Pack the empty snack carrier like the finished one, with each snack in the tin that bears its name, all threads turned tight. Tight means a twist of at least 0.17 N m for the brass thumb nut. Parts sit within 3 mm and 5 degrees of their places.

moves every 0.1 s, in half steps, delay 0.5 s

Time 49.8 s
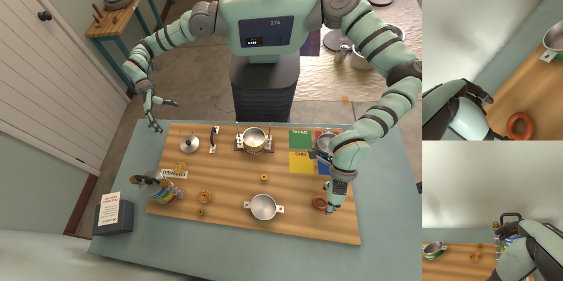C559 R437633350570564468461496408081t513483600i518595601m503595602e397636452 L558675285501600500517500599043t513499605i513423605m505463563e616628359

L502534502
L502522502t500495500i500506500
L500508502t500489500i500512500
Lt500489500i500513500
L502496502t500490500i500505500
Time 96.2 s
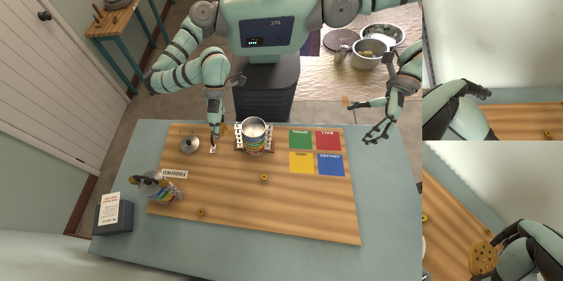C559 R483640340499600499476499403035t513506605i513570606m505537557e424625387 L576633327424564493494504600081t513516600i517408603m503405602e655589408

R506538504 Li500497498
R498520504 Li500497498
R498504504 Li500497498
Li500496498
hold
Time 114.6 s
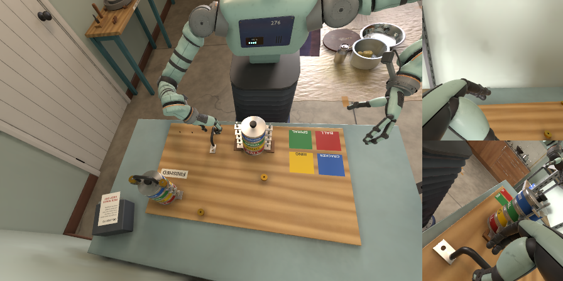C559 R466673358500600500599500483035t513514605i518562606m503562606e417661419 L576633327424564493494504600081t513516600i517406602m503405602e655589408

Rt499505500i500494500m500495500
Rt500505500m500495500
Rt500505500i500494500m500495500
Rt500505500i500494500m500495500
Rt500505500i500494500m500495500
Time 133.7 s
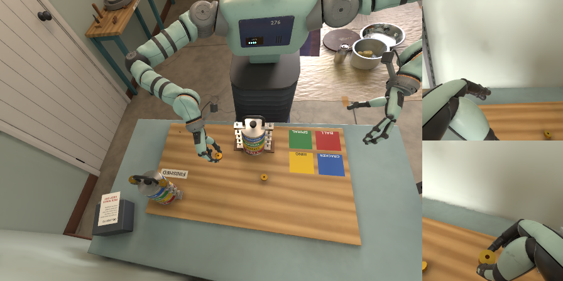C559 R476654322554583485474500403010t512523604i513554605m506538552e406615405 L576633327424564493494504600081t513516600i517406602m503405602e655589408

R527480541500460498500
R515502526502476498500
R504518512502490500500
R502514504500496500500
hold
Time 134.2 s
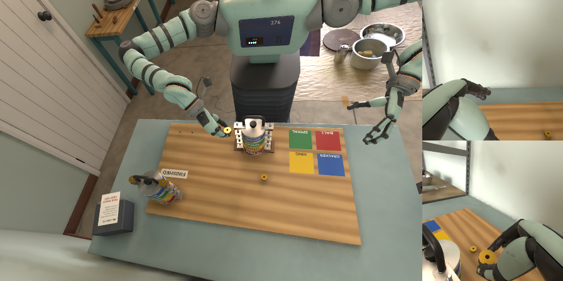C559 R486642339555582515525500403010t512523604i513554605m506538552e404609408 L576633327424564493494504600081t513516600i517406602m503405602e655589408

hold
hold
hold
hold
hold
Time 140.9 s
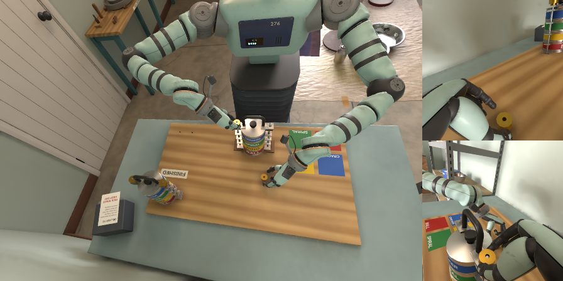C559 R493649348551582526544501410010t513524604i514555605m506538552e405614407 L516686309448582524542500591023t513486604i513435605m505464563e610644362

Lt500489500i500511500
Lt500498500i500502500m500500499
Lt500494499i500505499m500500498
Lt501490498i501509498m500500497
Li501510498m500500497
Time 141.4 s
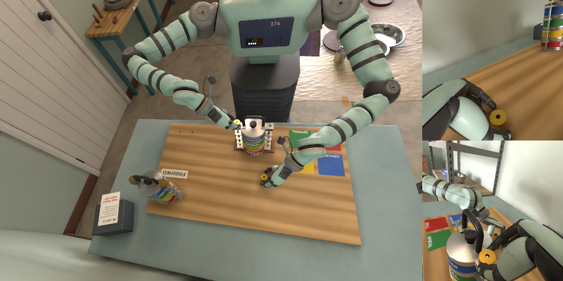C559 R493649348551582526544501410010t513524604i514555605m506538552e405614407 L514689310448582524542500591022t513484604i513436605m505464563e608645362

Lt501491498m500500497
Lt501490498i501509498m500500497
hold
Li501510497m500500497
hold
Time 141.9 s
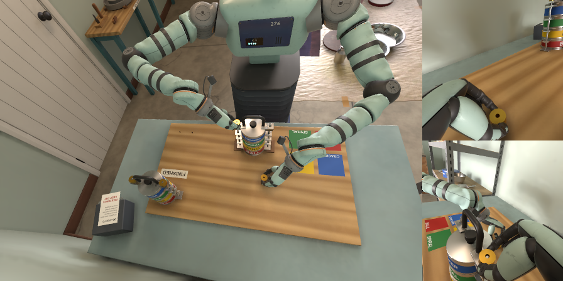C559 R493649348551582526544501410010t513524604i514555605m506538552e405614407 L514689310448582524542500591009t513476604i513444605m505464560e608645362

hold
Lm500500498
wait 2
Rt503510498i500490497 L502478504m500499499
L502458508500502500500
L504442518500506500500
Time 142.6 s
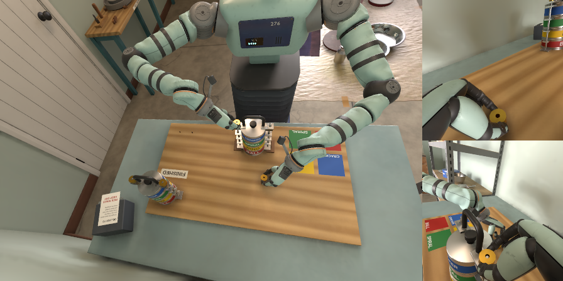C559 R493649348551582526544501410010t513524604i514555605m506538552e405614407 L514689310448582524542500591009t513476604i513445605m505464554e608645362

L511428532500510500500
L513414544500514500500
L515406552500518500500
L517402556502518500500
L517400556502518500500
L515400558500520502500
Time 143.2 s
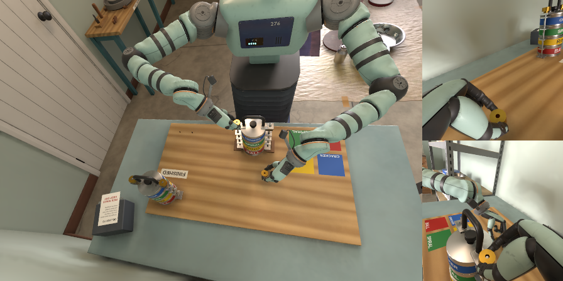C559 R493649348551582526544501410010t514523604i513555605m506538552e405614407 L515679313449582525544500590009t513476604i513445605m505463553e611641361

L517404560502520502500
L517424560502520500500
L517448558500520500500
L511484538500514500500
L504514516
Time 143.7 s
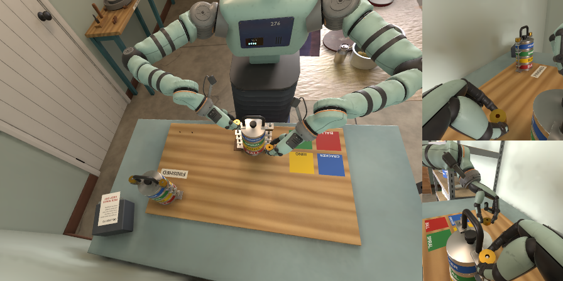C559 R493649348551582526544501410010t514523604i513555605m506538552e405614407 L520654327453582533558500582009t513476605i513445605m505463553e621627361

L500516504
hold
Rt501510497
Lt500490497
L500498504
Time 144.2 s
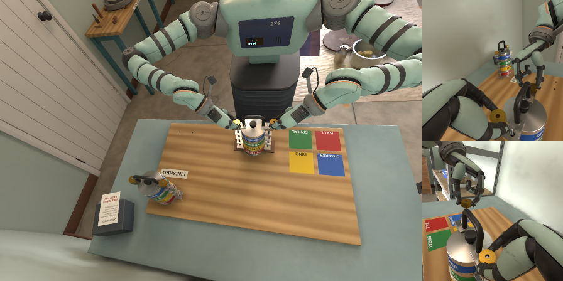C559 R493648348551582526544501410010t514524604i513555605m506538552e405614407 L524641340459582539569500572009t513476605i513445605m505463553e627619363

L494498514
L488498522502500500500
L488500518
L494502510
L498506506
L500510504
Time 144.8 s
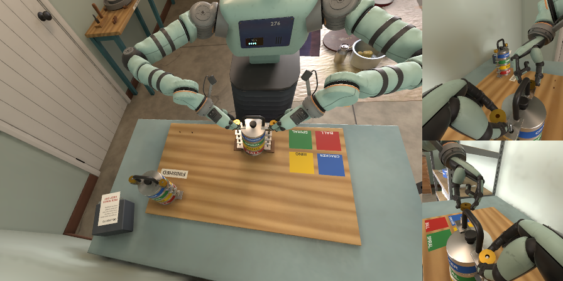C559 R493648348551582526544501410010t513523604i513554605m506538552e405614407 L524643340459582540569500572009t512476604i513445605m505463553e627620364

L500510502
L500512502
L500512502
L500510502
L500506502
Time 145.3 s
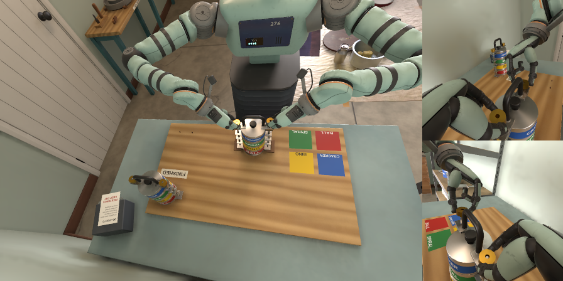C559 R493649348551582526544501410010t513523604i513554605m506538552e405614407 L521645343459582541569499572009t512476604i513445605m505463553e626621363

hold
hold
Rt500507498i501494498 Lt501493498i501506499
Rt500502500i500498500 Lt500498500i500501500
Rt500499500i500501500 Lt500501500i500499500
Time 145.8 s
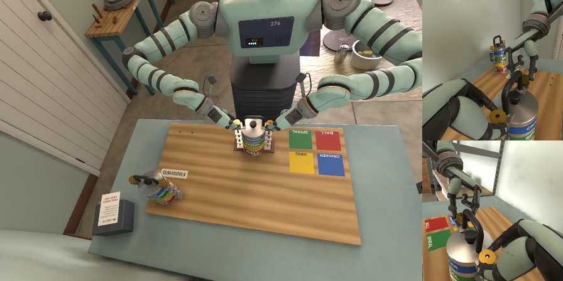C559 R493649348551582526544501410010t513523604i513554605m506538552e405614407 L521648343459581541570500572010t512476604i513445605m505463553e626623363

Rt500498500i500501500 Lt500501500i500499500
Rt500498500i500502500 Lt500502500i500498500
Rt500498500i500502500 Lt500502500i500497500
Rt500495500i500506500m500499502 Lt500506500i500495500m500500502
Rm500499506 Lm500500505
Rm500499507
Rm499500507 Lm500500505
Li500499500m500500504
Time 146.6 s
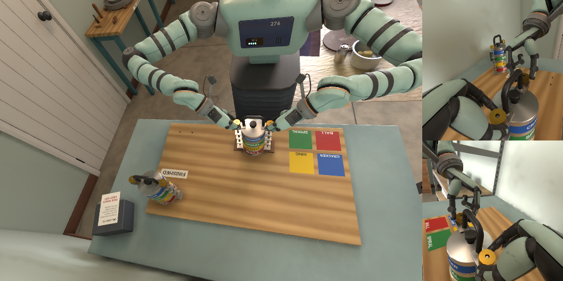C559 R493649348551582526544501410014t513521604i512557605m506538552e405614407 L521649343459582541569500572013t512479604i513443605m505463553e626623363

Rm500500503 Lm500501504
hold
hold
hold
hold
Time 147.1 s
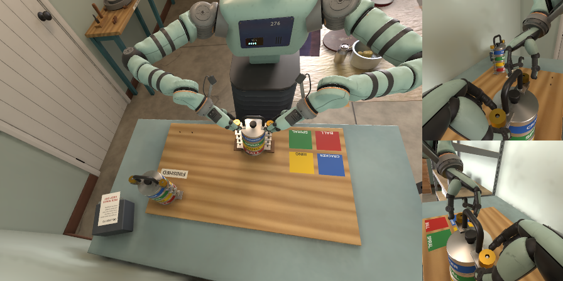C559 R493648348550582526544501410020t513517604i512562605m505536560e405614407 L521649343459582541569500572021t512484604i513438605m505463559e626623363

R500498502e502494498
R500500502e504492498 L500500502e498496504
Re506492500 Le498492506
Re508490502 Le496490510
Re508490502 Le496488512
Re510488504 Le494486514
Re510488504 Le494488514
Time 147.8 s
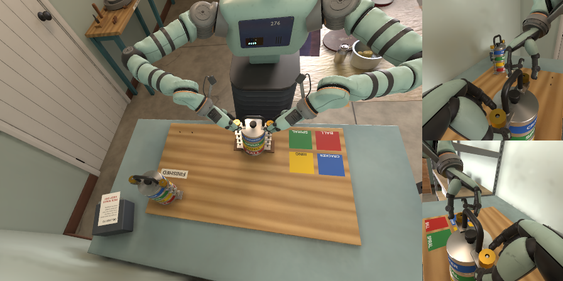C559 R493649348550582526544501410021t513516604i512563605m506536562e405613407 L521649343459582541569499572021t512484604i513438605m505464562e626623364

R500498502e508488502 L500498502e494488512
R500498502e508492502 L502498502e496492508
Re506494500 L502496502e498494504
hold
hold
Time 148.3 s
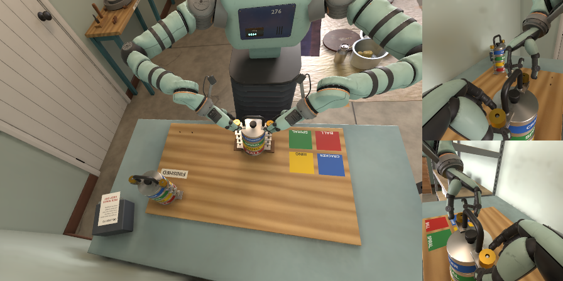C559 R493648348551582526544501410021t513516604i512563605m506536562e407609408 L521649343459581541570500572021t512484604i513438605m505464562e626619366

hold
hold
L500496504500494500500t500499500
L504496506498462498500t500497500i500501500e510500508
R500494504 L506496510498428498500t500499500i500499500e508528516
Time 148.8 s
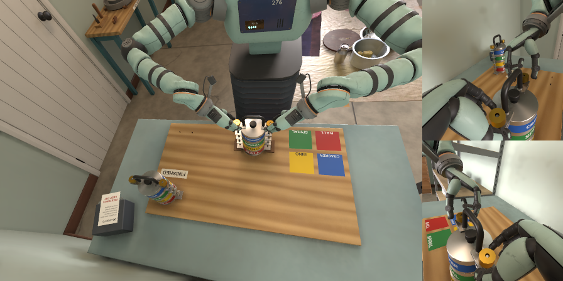C559 R493649348551582526544501410021t513516604i512563605m506536562e408607409 L522649343459581541569499572021t512484604i513438605m505464562e625617369

R500494504498500498500 L504494514498408500500t500496500i500503500e486554510
Rt500501500i500499500 L500494512500398500500t501489498i501511499m500500498
R500496502500492500500t500503500i500496500 L498494506498404502500t500501500i500501500m500499500
R500498500500484500500t500500501i500499500 L496494506498416502500t500503500
R502498500500480500500t500504500i500496500 L496496508498426500500t500502501i500498501e400564492
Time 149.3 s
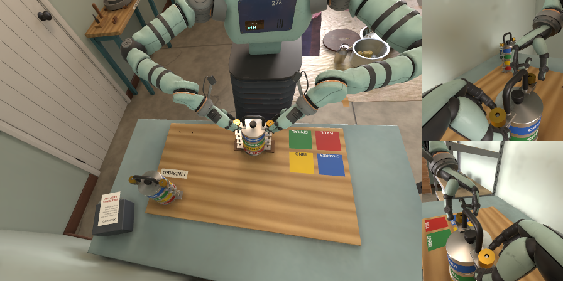C559 R493649348551582526544501410021t513516604i512563605m506536562e408607409 L522649344453582531554499584019t512483604i513438605m505464562e627617369

R502496500500486500500t500501500i500499500 L498496506498454498500t500497500i500499500m500500501e420568510
R502496502500496500500t500505500i500495500 Lt500495500i500499500e462544515
Rt500505500i500495500 Li500504499
R502496504500504500500 Lt501488497i501515497m500500498e496514510
R500498504500516500500t500508498i501492498m500500499 L502498502500514500500t502479492i503523492m500500497e512516516
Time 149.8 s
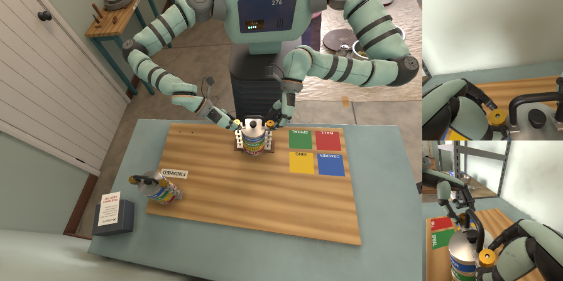C559 R493648348549582529551500414018t513518605i513561605m506536562e408608408 L522648344444581484471499596017t513481604i513440605m505463562e614630368

R500498504500532502500t501515495i503483494m500500498 L502498500500534500500t502475490i503523491e538502513
R500498508500552502500t501517494i503481493m500500497 L504498498500552498500t502475490i503523491m500500497
R500498510500566502500t502518494i503481493e484498522 L504498498500568500500
R502498512500576500500t502520492i503478491m500500497e498558518 L506498496500580500500m500500497
R504498512500592500500t503521492e518600502 L504498496500594500500
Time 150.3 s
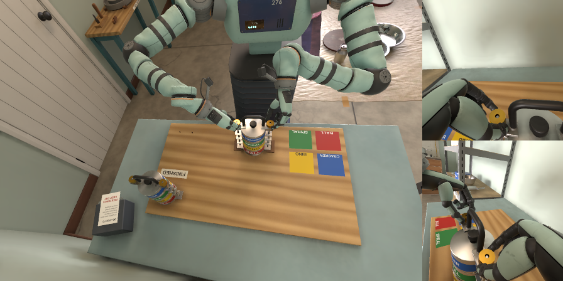C559 R493648348549582530552500415011t513523605i512557606m506536562e409609408 L521648344447582477460500592010t513476604i513444605m505463561e603641371

R502498508498604500500t502520492m500500497e545596471 L502498492500602500500
R502498506496600500500t502519493i504479492e567572445 L502496490500596502500t500479491m500500498
R504496504496586500500t501515495i503485495e583576442 L500494490500582504500t500484494i503517494
R504494502498550502500t501506499i501495499m500500501e563564469 L500494494500550504500t500494499i501506499m500500499
R502494502500508502500t500501500i499501500e524538502 L502494500500510502500t500501500i500499500m500500501
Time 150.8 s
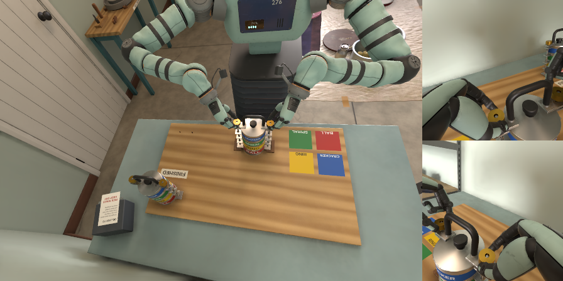C559 R493649349556583499496502400008t513526604i512555605m506536558e406609413 L521649344445583512520499598007t514474604i513445604m506463557e620635373

R498498502502460502500t500499500i499502500e475524545 L502496506500458498500i499499500e520500514
R494500500502420502500i499502500 L502498512500420498500t500501500i499498500
R494498496500400500500t500498500i500502500e431460559 L502496514500404500500t500501500i499499500
R496496494500394498500t500497500i500503500 L500498510500398502500t500502500i500498500e468544501
R498494490500398498500i500502500 L500498506500396502500i500499499
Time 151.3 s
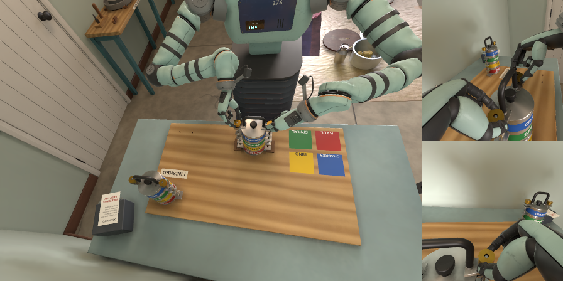C559 R493648348543582462433500426009t513524604i513555605m506536557e421631403 L522649343463582544577500564009t514475604i514445605m506463555e621626370

R500492488498404498500 L500496506500400500500
R500492490498414496500t500503500i501498500m499500505e525496463 L498494508498412500500t499499500i500498500m500500506
R502492496500448496500t500504500i501495500 L498494506496448498500t499498500i500502500e420544502
Lt500489498i501511499m500500503
Rt500499500i500496500 Lt499502501i500502501m500500502e488518508
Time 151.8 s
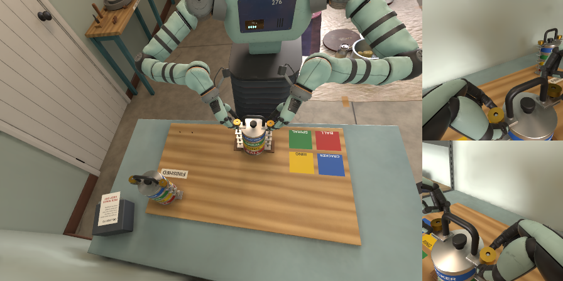C559 R493649349555583506507502400014t513521604i512560605m506536557e409626415 L522649344443582506508499600013t514477604i513440605m506463556e623631373

R502496504498504500500t500505499i500495499 L502498504500504500500e496518512
R502496504498518500500t501512497i501489497m500500498 L502498502500518500500t500492498i501507498m499500500e518510514
R500498506500538500500m500500497 L502498500500538500500t502479493i503519493m500500497e548490509
R500500508502568502500t502512497i502489497 L504498496500566500500t503473489i504526490
R502500512500590502500t502513496i502488496m500500497e488508522 L504498496500592500500m500500497
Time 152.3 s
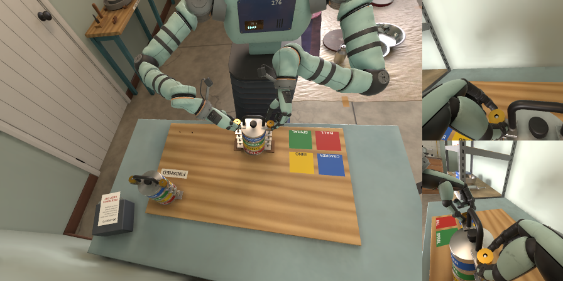C559 R493648348548582531554501416012t513523604i513557605m505536562e412623409 L521648344448582476458500591009t513475604i513443605m506463561e603642371

R506500514498602500500t502516495i502486495e512538504 L502498494500606500500i504524491m500500497
R506500510498606498500t503519494i502482494m500500497e541554471 L500498492500608500500t502477491e544450495
R506498506498602498500t504521493i503479492e567558447 L500496490500598502500m500500497e506466484
R508496504498588500500t504518494i503482494e595576444 L498496490502584504500t501482494i503519494e478480476
R508496502498554502500t501507498i501494498m500500501e579570468 L496494494502552504500t500493498i501507498m500500501
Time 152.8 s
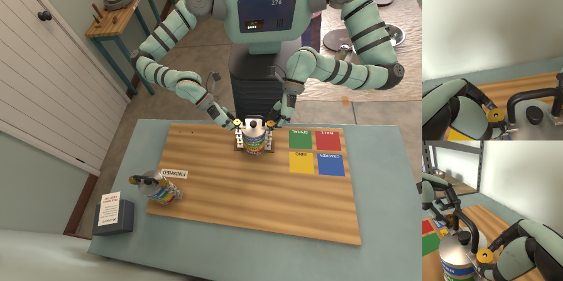C559 R492649348555583511518502402009t512524604i513555605m505536559e408621414 L521649344443582498497500600007t513474604i512444604m505463559e613640374

R504498502498514502500t499500500i500501500e536540497 L498494502500514502500t500499499i500499500
R500500500502462502500t500499500i500502500e483520536 L500498508500464498500t500500499i500498500
R496502498502418502500t500498500i500502500e439490559 L502500512500420498500t500500499i500498500e526508521
R496498496500396500500t500498500i500501500 L502498514500398500500t500501500i500497500e506528518
R496496492500390500500t500498500i500502500 L500498512500392500500t501502500i500496500e466542503
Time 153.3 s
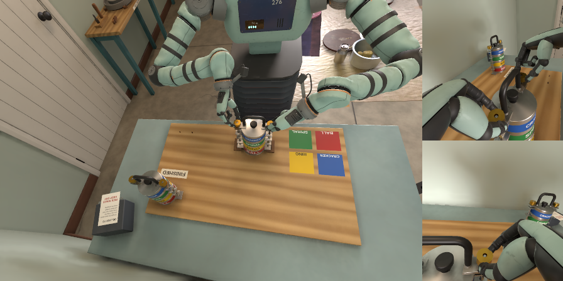C559 R493648349544582463435501424008t512525604i513555605m505536556e421635407 L522648343462582543575500566008t513475604i513445605m505463555e622629371

R496494488498394498500e476456498 L498498508500394502500i500497500
R498494488498404496500e505476472 L500498508500400502500
R502494492500416496500t501497500m500500502e523490458 L500496508498414500500t500504500i500501500m500500502
R502492498500450498500t501497500i500501500m500500504 L498494506496450498500m500500503
L498494504m500500504
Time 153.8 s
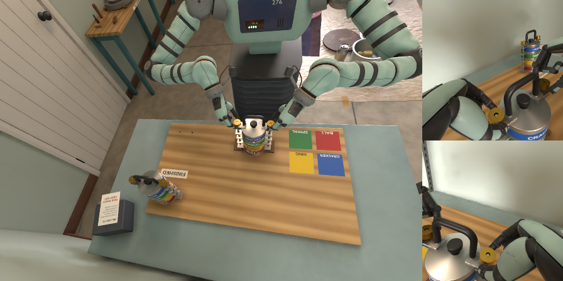C559 R493649349555583495488502401013t511523604i512559605m505536557e415636415 L522649344446582516527499596012t513477604i512440605m505463557e624631374

Rt501498500 L500496504500496498500t499502501
R504498504500500500500m500500502
R502498502 L502498502m500500501
Rm500501501
hold
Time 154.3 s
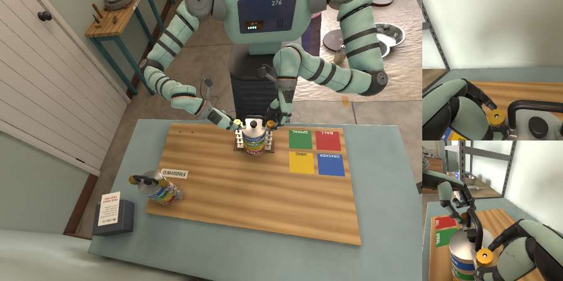C559 R493648348548582532555500416016t512519604i513560605m505536560e414629410 L521648344447581476458500591017t513481604i513439605m505463560e603643372

hold
hold
R504496502
hold
hold
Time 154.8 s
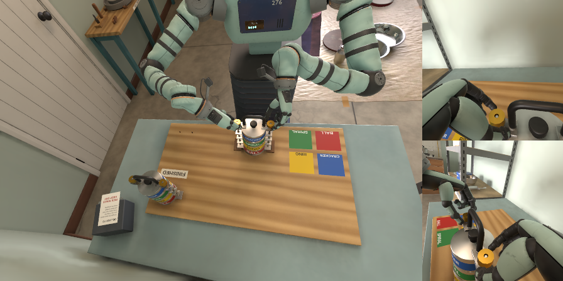C559 R493648348548582532555500416018t513518604i513561605m505536562e415629410 L522648344448582475457500590018t512482605i513439605m505464562e601644372

hold
R502498502 Le500504504
R502498504t500502500i500498500 L504498502t500496500i500502501e498510508
R502498504t500504500i500496500 L504498502500502500500t500494500i500504501e498514510
Lt500494500i500505500e496514510
R502496502498502500500t500503500i500496500 L500496502500502500500t500497499
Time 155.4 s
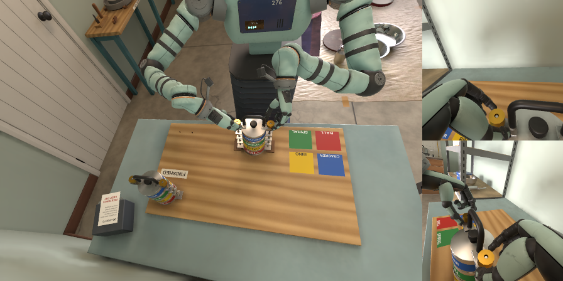C559 R493648348548582532555500416018t513518604i513561605m505537562e415629409 L522648344448582475457500590018t512482605i513439605m505464562e601644372

R502498502498506500500t500503500i500496500 L500498502500504500500t501489497i502512497m500500499e500510508
R500498504500520500500 L502496502500518500500t502480493i503521493m500500497e518508512
R498498506500538500500t501507498i501492498m500500499 L504496500500538500500t502482494i503519493e550488505
R500498510500566502500t502517495i503483494m500500497 L504498498500566500500t502482494i503519493m500500497
R502500512502590502500t502524491i504476489e490514524 L504498496500592500500t501481493i503520493m500500497
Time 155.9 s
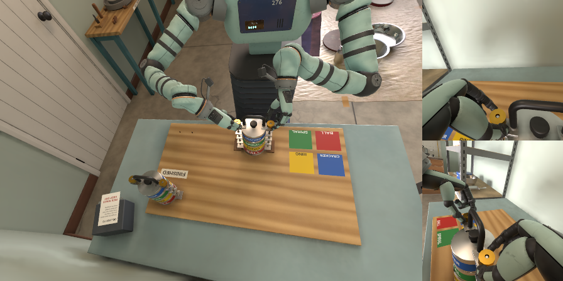C559 R493648348548582532555500416014t513521604i513558605m505537562e415629409 L522648344448582476458500591012t513478605i513442606m505464562e601647374

R504498514500602500500m500500497e518538504 L504498494500608500500t501479492i503521492
R504498512498610500500t503523491i503476490m500500497e548550475 L502496492500612502500t501478492i504522492m500500497
R504498508498604500500e575552451 L502494490500600504500t500480493i504521492
R506496506498588500500t503517494i502481493e595564452 L500494490500584504500t500485495i502516495
R506494504498550502500t501506498i502494498m500500501e576554475 L500492494500550504500t500495499i497506498m500500501
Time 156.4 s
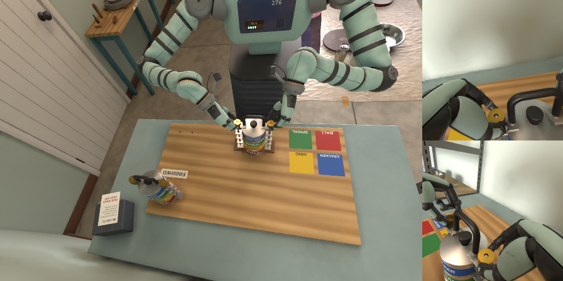C559 R493649348555583511517501402009t513524604i514555605m505537560e411629414 L522649344444583499496499600008t514475604i513445605m506464559e611644375

R502496502498508502500t500500499i501501500e530530501 L500494500500508502500t501500500i498499500
R498500502502454502500t500499500i501501500e473510537 L502496506500454498500t501501500i499499500e520508516
R496500498502410502500t500498500i501501500 L504498512500412498500t501501500i499498500
R496498496500390500500i500502500e423450544 L502498514500394500500t500502499i499498499e498532518
R496496492500386500500t499498500 L500498512500388500500t500503499i500498499e454548503
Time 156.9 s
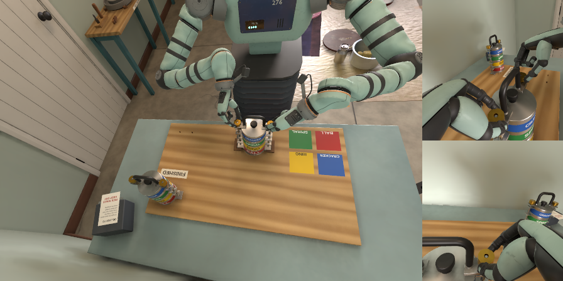C559 R494648349544582462434501425009t512525604i513555605m505537557e425642408 L522649343463582544576500565007t514475604i515446605m506464555e621631372

R498494488498392498500i500501500 L500496508498390500500e418552490
R500492488500400496500t500498500m500500501e509472462 L500496506498396500500t500502500i500499500e386560492
R502492494500424496500t501503501i499497500m500500504 L498494506498424500500t498498501i500498500m500500506
R502492500498464496500t501503501 L498494506496466498500e438536511
L500498504498494498500e478520510
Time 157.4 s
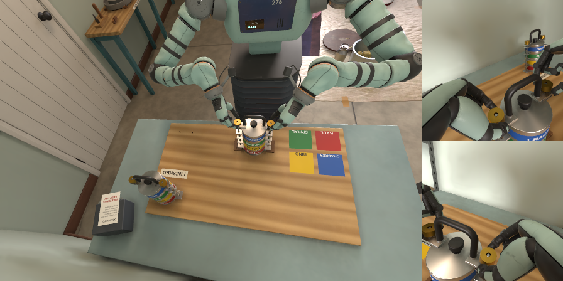C559 R494649349555583498493502400013t512522603i514559605m505537558e417641416 L522649344445582514522499598012t514477604i512441605m506463557e623635375

R504496504500502500500t501503499i500497499 L502498504t500499500i500501500e492514508
R502496504500512500500t501511497i501489497m500500498 L502498502500512498500t501492498i501510499m500500499e506506508
R500496504500528500500m500500497 L502498500500528498500t502482494i503519495m500500497e532494505
R500498506500552502500t502512497i502488497 L502498498500552500500t500502501i500499501m499500500
R502500510500580502500i501489497m500500497e485512532 L504500496502580500500t500496499i500503499
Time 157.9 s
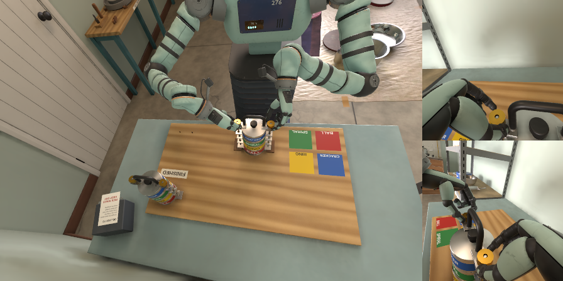C559 R493648348548582531555500416012t512522604i513557605m505537562e417634410 L522648344447581476458500591014t513478604i513438605m506464562e600648376

R504500514500600502500t502512497i501488497e504528520 L504498494502602500500t501487496i501513497m500500499
R506500512500608500500t503515496i502486496m500500497e534542493 L502496492500610500500t502477491i503524491m500500497e564448497
R506498510498606498500t503517495i503483494e563550465 L502494490500606502500t502478491e524460486
R508498508498598500500t504519494i503481493m500500498e591560454 L500492490500596504500t501477491i503523491m500500497e491470474
R508496504498570502500t502509497i501490497e593558466 L500490492500568506500t500488496i501511497m500500499
